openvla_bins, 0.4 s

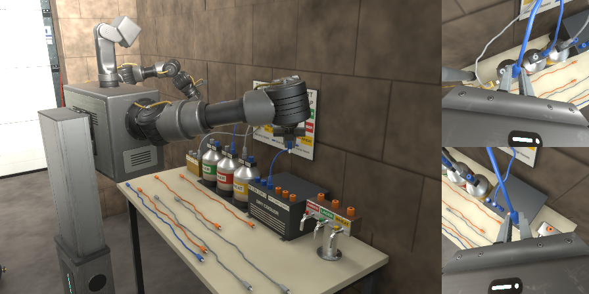R 256 -11 1326, 17 59 79, 98 1 -22, 15. L -66 -172 1819, 61 74 29, -4 39 -92, 15. Base. Camera 785, -2 -95 -30

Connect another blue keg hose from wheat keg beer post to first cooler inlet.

107 140 174 141 136 137 1 177 157 77 119 118 115 1 128 128 128
